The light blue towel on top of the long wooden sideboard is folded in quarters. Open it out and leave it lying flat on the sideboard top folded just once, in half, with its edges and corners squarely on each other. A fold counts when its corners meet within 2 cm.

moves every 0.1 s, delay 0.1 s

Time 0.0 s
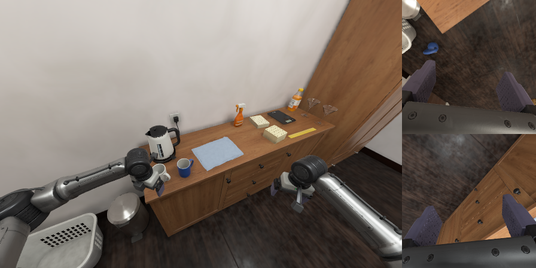C539 R588637318500600500405500532094e615600242 L445638326500600500595500468094e374600288 E519540

hold
R500503500 L500503500
R500510500e500509500 L500510500e500509500
R500517500e500518500 L500517500e500518500
R500520499e500521500 L500519499e500522500
R500515500e500516500 L500515500e500517500
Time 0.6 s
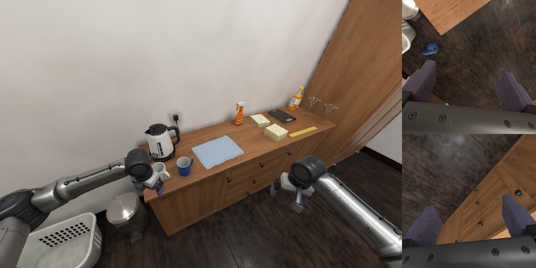C539 R588638318500600500405500532094e615601242 L445639326500600500595500468094e374600288 E519540

R500507500e500508501 L500508500
hold
hold
R500501500
L500500500
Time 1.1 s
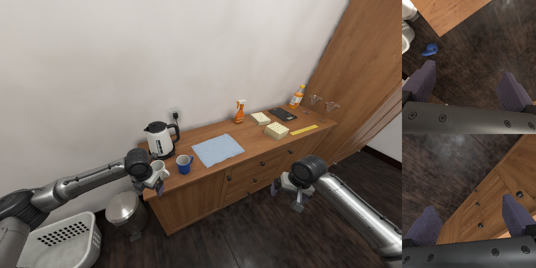C539 R588637318500600500405500532094e615600242 L445638326500600500595500468094e374600288 E519540

hold
L503500500
L509501500499499499500
L517502499499498497500e508501507
L526502497498497495500e513500511
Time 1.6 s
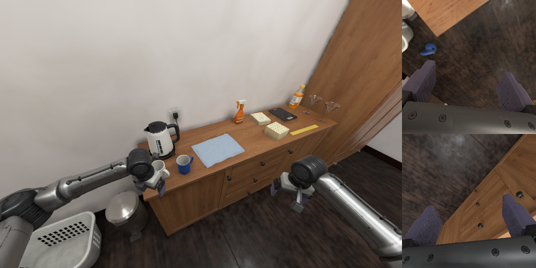C539 R588638318500600500405500532094e615600242 L448638326501600499595499469094e375601288 E519540

L535503495497496495500e518502514
L545502493496495494500e525502518
L553501491496494493500e531501521
L558500487495493493500e534499522
L563499482493492494500e541496524
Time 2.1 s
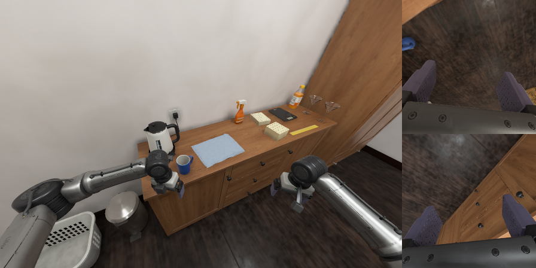C539 R588638318500600500405500532094e615600242 L471639322512599494597487478094e386601297 E519540

L567497478492491495500e545493524
L568495474492491496500e549489523
L567494469492491498500e554482522
L565494465492490500500e557479519
L561495463493488502500e559474515
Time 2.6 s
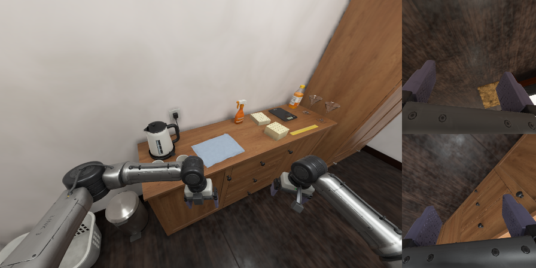C539 R588637318500600500405500532094e615600242 L506637308520596482598479497094e412596310 E519540

L557497460494487504500e561469511
L551499460495487506500e561465506
L544501462497486507500e560466500
L537503465499485508500e556465496
L531506468500485508500e555463490
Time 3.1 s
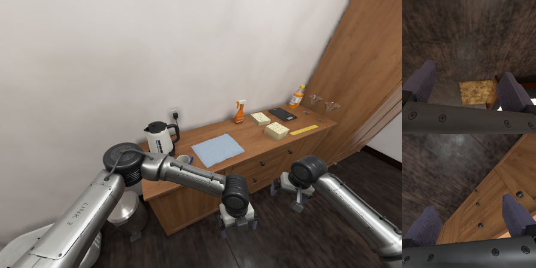C539 R588638318500600500405500532094e615601242 L534637288515597479597490523094e445580314 E519540

L525508473502484509500e551464486
L520508479504484508500e546466483
L516509484505484507500e541469481
L512509489506485506500e538472479
L509509492506486505500e533476479
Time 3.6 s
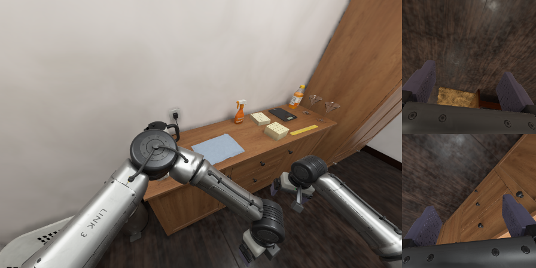C539 R588638318500600500405500532094e615600242 L546642275505599489585502553094e475558304 E519540

L507507496506487504500e528480480
L506506499506489503500e523483482
L504505500505491502500e518487485
L503504500503494502500e512491489
L502502500502496501500e508494492
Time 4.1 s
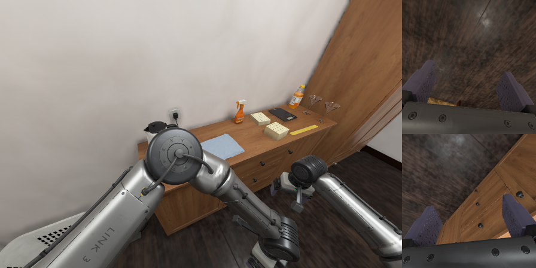C539 R588638318500600500405500532094e615600242 L549645274501600499574500568094e485551296 E519540

hold
hold
hold
B501501499
L500500500 B505505498
B511510496
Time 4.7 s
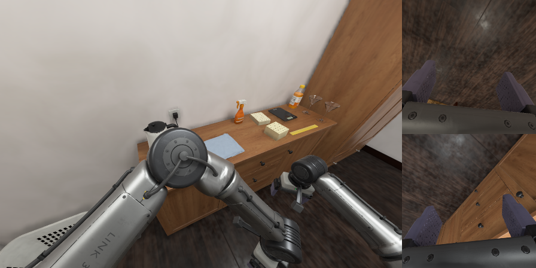C539 R588637318500600500405500532094e615600242 L549645274500600500572500569094e487549294 E518540

B518516493
B523522490
B528527488
B533531486
B537536484
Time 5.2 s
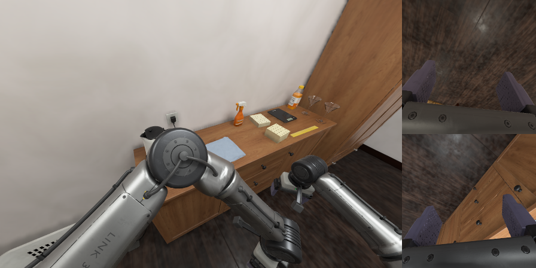C539 R588637318500600500405500532094e616600240 L549645274500600500572500569094e488549292 E519540

B540540483
B543544481
B545547480
B546550479
B547552478
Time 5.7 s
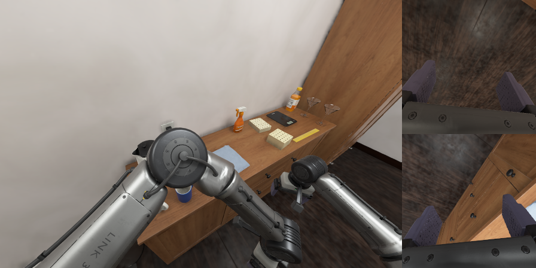C539 R588637318500600500405500532094e615600242 L549645274500600500572500569094e487549294 E518540

B547553478
B546555478
B544555478
B542553479
B539552480
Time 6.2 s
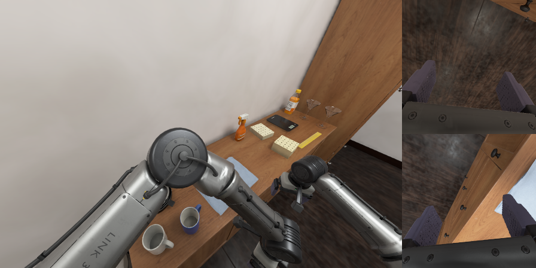C539 R588637318500600500405500532094e615600242 L549645274500600500572500569094e488549294 E519540

B536550480
B534547482
B530543484
B526538485
B522533487
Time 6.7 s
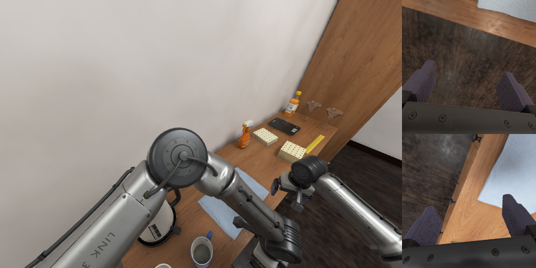C539 R588637318500600500405500532094e615600242 L549645274500600500572500569094e488549294 E519540

B517528489
B513522492
B510515494
B506509497
hold
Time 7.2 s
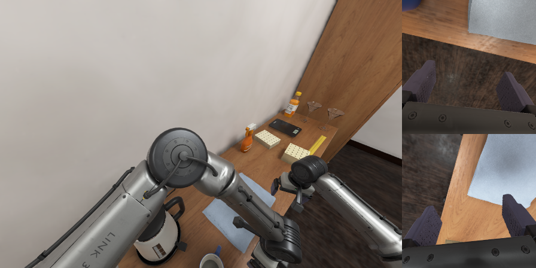C539 R588637318500600500405500532094e615600242 L549645274500600500572500569094e487549294 E519540

hold
hold
hold
hold
hold
